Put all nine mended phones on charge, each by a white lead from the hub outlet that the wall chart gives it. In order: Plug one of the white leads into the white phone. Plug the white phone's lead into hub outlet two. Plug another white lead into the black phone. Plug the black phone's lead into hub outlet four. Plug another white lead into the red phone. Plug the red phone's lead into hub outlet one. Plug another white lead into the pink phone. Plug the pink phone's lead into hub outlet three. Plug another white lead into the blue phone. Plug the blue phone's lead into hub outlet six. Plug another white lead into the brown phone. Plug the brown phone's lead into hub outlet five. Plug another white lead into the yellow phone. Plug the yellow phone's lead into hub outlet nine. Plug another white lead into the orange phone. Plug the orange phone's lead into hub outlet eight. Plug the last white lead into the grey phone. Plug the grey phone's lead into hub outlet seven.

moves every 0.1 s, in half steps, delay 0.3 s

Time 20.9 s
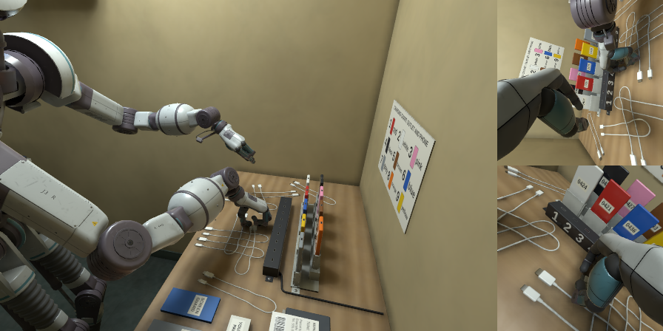C526 R511678481501600501600499501008t525538634i526578635m509554593e428619377 L504629533561577521450517585009t522463653i524421655m508446593e356604584

hold
Ri499501500
hold
hold
hold
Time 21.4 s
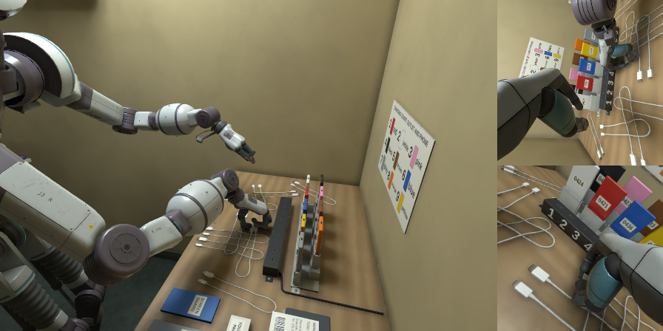C526 R511678479501600501600499501008t525538634i527578635m509554593e428619376 L504629533561576521450516585009t522463653i524421655m508446593e356604584

R502496500t499500500i499501501
R502490498i499502501
R501480496i500501501e509490493
R501472490e510486486
R502466473498504502500i500499500e509488477
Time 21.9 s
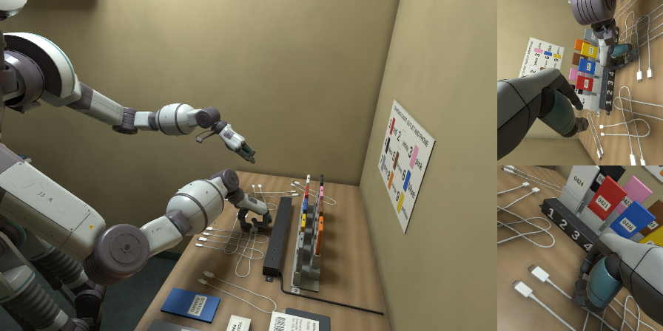C526 R511677479501600501600499501009t524538633i526579635m509554593e428619375 L504629533561577521450516585009t522463653i524421655m508446593e356604584

R504466459498506502500
R504474459
R504482469500504502500
R500492486
hold
